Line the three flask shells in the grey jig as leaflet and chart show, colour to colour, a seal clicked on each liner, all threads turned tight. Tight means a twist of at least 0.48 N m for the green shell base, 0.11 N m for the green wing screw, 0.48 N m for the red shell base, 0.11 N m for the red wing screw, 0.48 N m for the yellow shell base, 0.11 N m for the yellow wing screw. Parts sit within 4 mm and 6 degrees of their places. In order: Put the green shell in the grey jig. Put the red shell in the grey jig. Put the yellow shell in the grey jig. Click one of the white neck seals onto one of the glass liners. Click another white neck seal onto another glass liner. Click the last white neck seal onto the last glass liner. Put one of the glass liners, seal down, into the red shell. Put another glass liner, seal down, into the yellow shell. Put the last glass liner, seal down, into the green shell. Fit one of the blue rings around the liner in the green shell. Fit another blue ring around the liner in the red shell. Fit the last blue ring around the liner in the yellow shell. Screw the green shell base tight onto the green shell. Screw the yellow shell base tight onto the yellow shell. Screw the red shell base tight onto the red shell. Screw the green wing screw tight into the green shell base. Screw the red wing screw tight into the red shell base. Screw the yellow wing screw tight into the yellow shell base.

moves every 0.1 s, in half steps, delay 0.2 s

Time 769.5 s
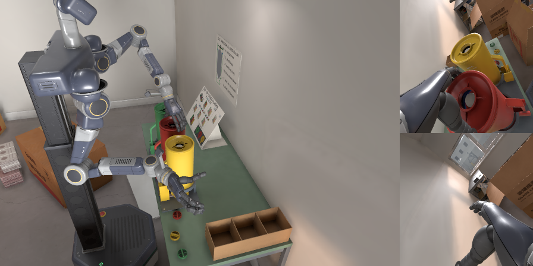C535 R508677419600501494494506400096t516474615i521620615m504620616r488621613l472616594e383690454 L466701558500600500445500583096t515532611i521375611m504377614r488379612l471385594e415607633

L497502499501534502500e485580506
L498502501501554502500
L497504502500580500500
L497504502500596500500
L498502501501600502500e573522450
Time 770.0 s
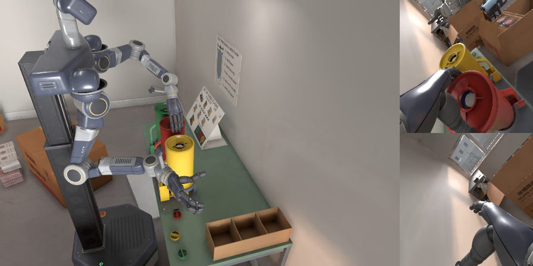C535 R507677419600501494494506400096t516474615i521620615m504620616r488621613l472616594e383690454 L466701558500600500483500598096t514532611i521376612m504377614r487379612l471385594e410628637

L498502501501600502500
L498502501500602500500t500497502i501506503e581498433
L498502501500602500500
L498502501501600502500e575476423
L500502500501582502500
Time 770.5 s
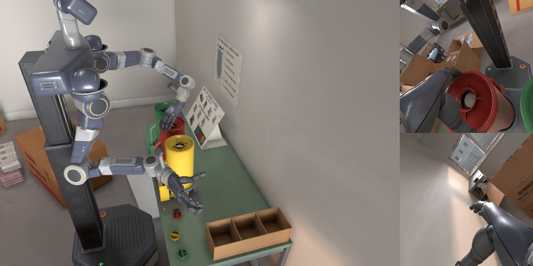C535 R508677419600501494494506400096t516474615i521620615m504620616r488621613l472616594e383690454 L466701559500600500568500573096t514532611i521376612m504377614r487379612l471385594e427634624

L500502500500558500500e534482456
L498500501500532500500
L497500502500514500500
hold
hold
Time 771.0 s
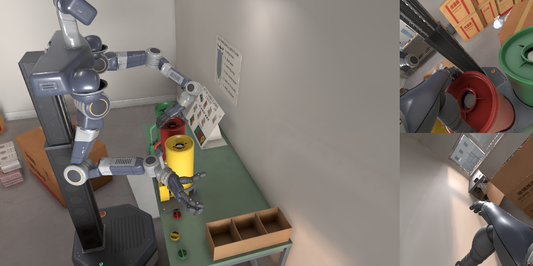C535 R508677419600501494494506400096t516474615i521620615m504620616r488621613l472616594e383690454 L466701558500600500596500527096t514533610i521377612m504378614r487379612l471385594e439629610

Li500504502m500501501
Lt500498501i500502501
Lt500500499i500499500m500500499
Lt500502498i500498499m500498498r500498498l500498498
Li500499499
L498500501
Lt501501499i500499499m500499499r500498499l500499499
L497498499500484500500t501503497i500497497m500496497r500497498l499497497
L497494499500460500500r500497498
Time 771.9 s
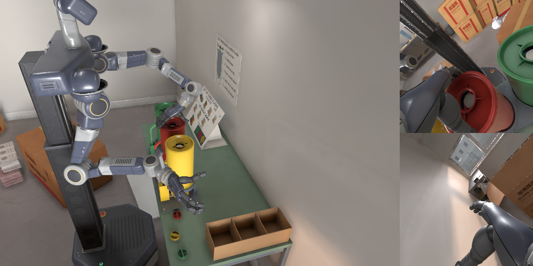C535 R508677419600501494494506400096t516474615i521620615m504620616r488621613l472616594e383690454 L466702559500600500597500525096t514535608i521375611m504376612r487377610l471383592e439629610

L497492502500432500500t500501498m500496497r500494495l499495495e461504551
L495490503500408500500i500498499l499494493e441500570
L496490500499394498500t500499501m500498499e427504576
L495494499499390498500e419506571
L495498499499390498500
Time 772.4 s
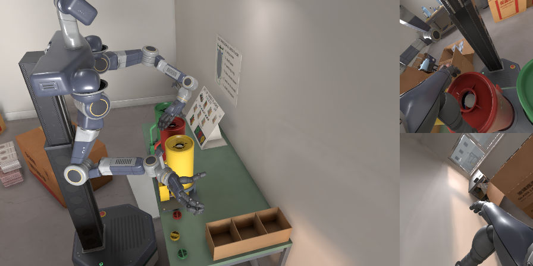C535 R508677419600501494494506400096t516474615i521620615m504620616r488621613l472616594e383690454 L466700559500600501567500575096t515537605i521371608m504371609r487370605l470376585e432630620

L496498498499392498500e422478556
L498498497499404498500
L499498498499422498500e468448521
L499500498499432498500e495426503
L499500498500440500500
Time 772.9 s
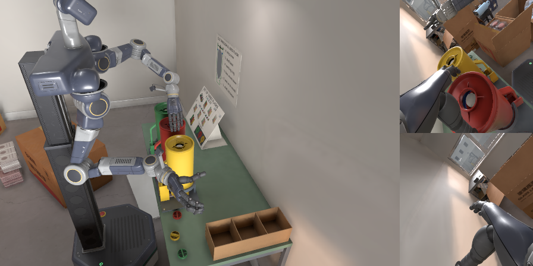C535 R507677419600501494494506400096t516474615i521620615m504620616r488621613l472616594e383690454 L466700558500600501476499597096t515536606i521370608m504370609r487370605l469375583e412626636

L498498497500452500500
L496498498499460498500e516446484
L496500498499464498500e500496500
L496500498498464501500
L498498501500462500500e474576523
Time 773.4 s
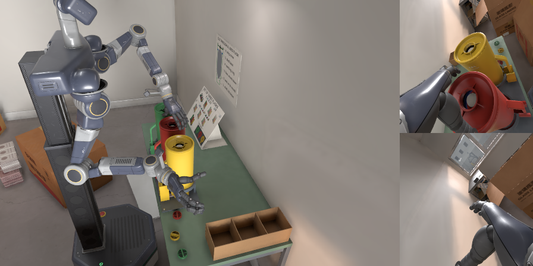C535 R508677419600501494494506400096t516474615i521620615m504620616r488621613l472616594e383690454 L466700558500600501434500575096t515536606i521370608m504370609r487370605l469375583e414606634

L498500501502450499500
L500502500502428499500
L503502498501410497500e511618479
L503504498501398497500r501500500
L502506499502398499500e559594435
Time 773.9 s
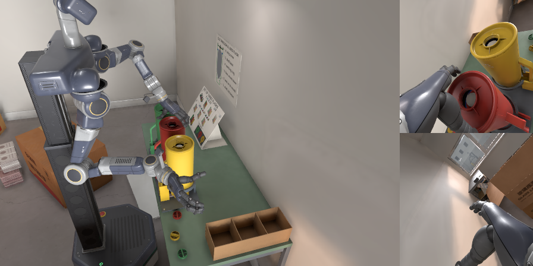C535 R507677419600501494494506400096t516474615i521620615m504620616r488621613l472616594e383690454 L465700558499600500405499532096t515536606i521370608m504370609r487370605l469375583e408628637

L499506498502416499500
L499506498503440501500t500496504i500506505m500505504r500505504l501504505
L497504499503470501500t500488510i500513511m500512510r500512510l503510511e526518470
L496504500i500513510l502510511
L497502502500500500500t501493505i500501499m500499498r500504504l501504504
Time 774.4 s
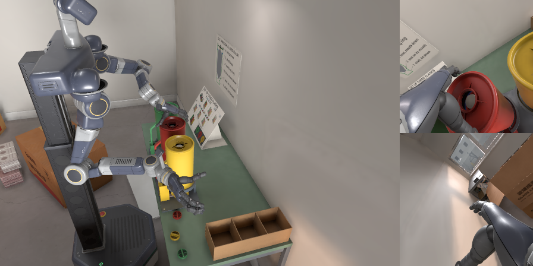C535 R508677419600501494494506400096t516474615i521620615m504620616r488621613l472616594e383690454 L466701558500600500409500459096t515535608i521373610m504373611r488372607l470377586e419651623

Lt501497500i500500498m500496495
L497506499501500502500
L500502500503504501500i500502500m500499499
L498500501502522499500
L497502499500544500500
